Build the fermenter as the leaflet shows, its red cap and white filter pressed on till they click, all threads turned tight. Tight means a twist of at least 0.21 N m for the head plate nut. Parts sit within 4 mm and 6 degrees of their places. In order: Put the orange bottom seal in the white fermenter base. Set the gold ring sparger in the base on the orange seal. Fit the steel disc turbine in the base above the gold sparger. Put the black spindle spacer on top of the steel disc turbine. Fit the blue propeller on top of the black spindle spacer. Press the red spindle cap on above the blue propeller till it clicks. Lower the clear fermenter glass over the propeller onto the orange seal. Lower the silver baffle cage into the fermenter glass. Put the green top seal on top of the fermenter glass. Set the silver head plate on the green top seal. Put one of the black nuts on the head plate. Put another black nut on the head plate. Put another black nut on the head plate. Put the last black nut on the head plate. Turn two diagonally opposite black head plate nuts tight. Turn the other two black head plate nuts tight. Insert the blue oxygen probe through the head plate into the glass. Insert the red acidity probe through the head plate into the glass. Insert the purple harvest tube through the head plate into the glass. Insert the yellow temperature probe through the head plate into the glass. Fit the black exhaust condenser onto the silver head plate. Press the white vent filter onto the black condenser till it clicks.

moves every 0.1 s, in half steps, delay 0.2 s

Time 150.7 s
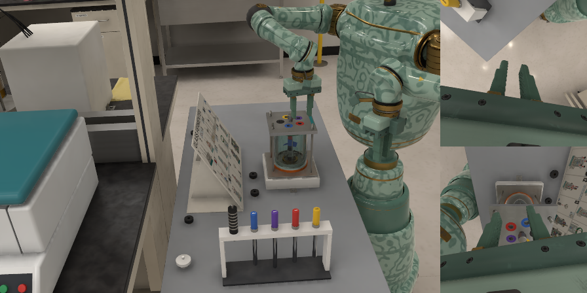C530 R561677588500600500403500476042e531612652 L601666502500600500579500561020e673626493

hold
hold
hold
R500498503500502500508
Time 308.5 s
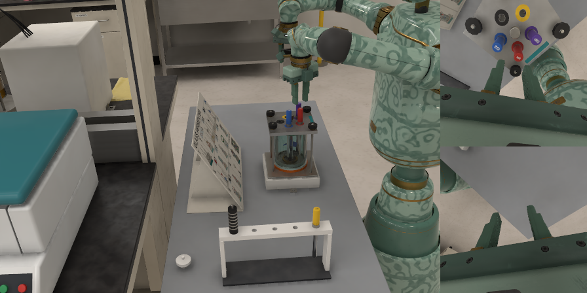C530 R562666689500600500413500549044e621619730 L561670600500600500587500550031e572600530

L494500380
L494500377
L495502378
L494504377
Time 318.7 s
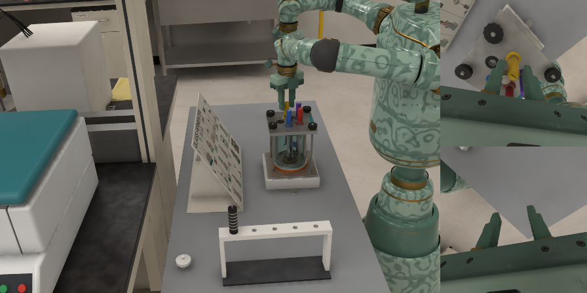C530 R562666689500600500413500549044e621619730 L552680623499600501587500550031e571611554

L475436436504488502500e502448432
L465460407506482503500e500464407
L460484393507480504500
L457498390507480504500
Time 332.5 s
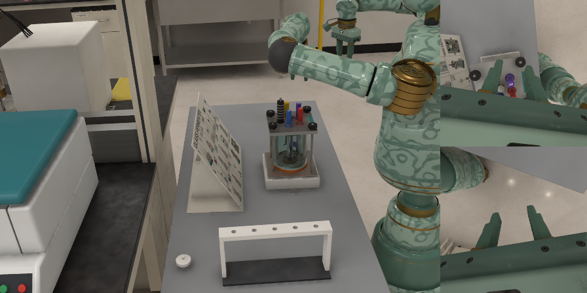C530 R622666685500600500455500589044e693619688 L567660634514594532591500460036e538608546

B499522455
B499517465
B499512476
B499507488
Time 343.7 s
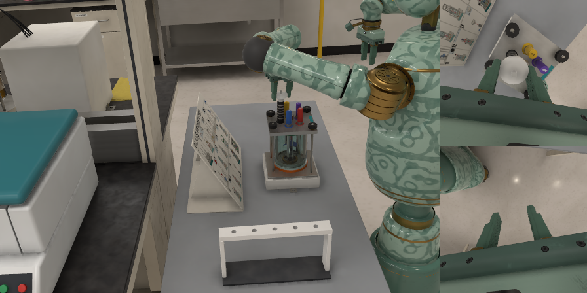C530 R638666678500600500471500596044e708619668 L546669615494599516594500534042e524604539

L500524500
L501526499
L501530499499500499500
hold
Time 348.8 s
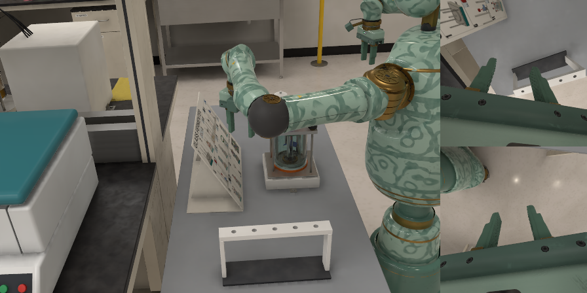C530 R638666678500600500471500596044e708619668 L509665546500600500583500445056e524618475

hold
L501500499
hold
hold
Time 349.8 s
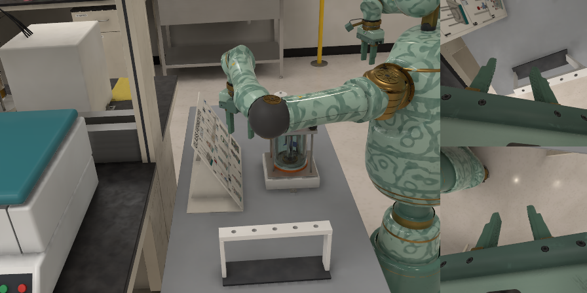C530 R638666678500600500471500596044e708619668 L510665546500600500584500445056e524618474

done
